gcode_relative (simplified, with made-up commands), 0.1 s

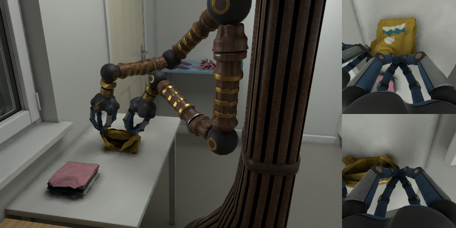R 650 -47 915, 24 -3 -97, 68 -71 19, 7, tips 0 -16 178, 10 -1 176, 0 11 177, -12 1 177. L 499 -50 917, 47 -3 -88, -63 -70 -32, 5, tips 0 13 176, 8 1 173, 1 -12 175, -12 -1 175. Base. Camera 85 1178 1521, 17 -91 -38, -98 -18 -1

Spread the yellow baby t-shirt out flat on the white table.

T1 G91 G1 X-0.3 Y-4.4 Z4.9 A0.0 B0.0 C0.0 S0.0
T2 G91 G1 X0.6 Y-4.4 Z3.7 A0.7 B0.0 C0.0 S0.0
